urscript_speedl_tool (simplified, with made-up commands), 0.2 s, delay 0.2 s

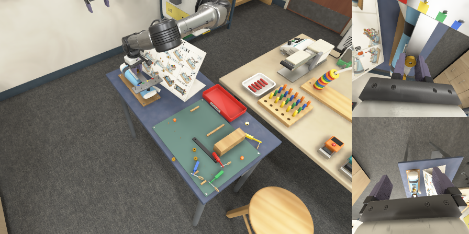R -446 586 1227, 0 100 0, 76 0 64, 94. L -222 783 912, 0 100 0, -70 0 -72, 25. Base. Camera 927, 0 80 60, 100 1 0

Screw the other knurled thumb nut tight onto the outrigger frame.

right: speedl(in_tool([0.000, 0.000, 0.000, 0.00, 0.00, 0.00]), a=5)
right: rq_move(0)
left: speedl(in_tool([-0.002, 0.002, 0.003, 0.00, 0.00, -0.28]), a=5)
left: rq_move(147)
set_base([0.000, 0.000, 0.00])
